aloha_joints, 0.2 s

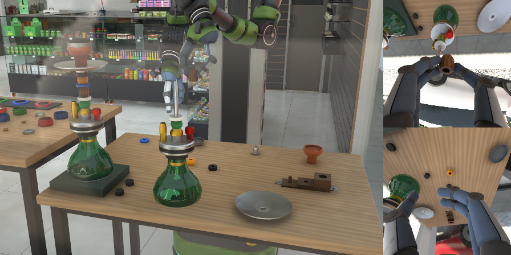R joints -16 -20 119 -7 -59 -154, 395 -119 931, 1 18 -98, -100 8 0, 42, tips 0 -66 146, 12 -8 133, -12 -7 134. L joints -33 20 99 -46 -106 -77, 591 3 1082, 40 -12 -91, 20 98 -4, 21, tips 0 19 145, 12 -20 146, -12 -18 146. Torso joints 757. Base. Camera 1652 321 1277, -91 -28 -31, -29 96 0
[-0.572, 0.346, 1.720, -0.803, -1.852, -1.351, 0.17, 0.000, 0.019, 0.145, 0.012, -0.020, 0.146, -0.012, -0.018, 0.146, -0.278, -0.353, 2.084, -0.117, -1.026, -2.692, 0.33, 0.000, -0.066, 0.146, 0.012, -0.008, 0.133, -0.012, -0.007, 0.134, 0.757, 0.000, 0.000, 0.000]

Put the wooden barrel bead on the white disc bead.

[-0.575, 0.460, 1.614, -0.781, -1.820, -1.400, 0.05, 0.000, 0.013, 0.143, 0.012, -0.014, 0.145, -0.012, -0.013, 0.145, -0.278, -0.354, 2.085, -0.117, -1.026, -2.692, 0.33, 0.000, -0.066, 0.146, 0.012, -0.008, 0.133, -0.012, -0.007, 0.134, 0.757, 0.000, 0.000, 0.000]
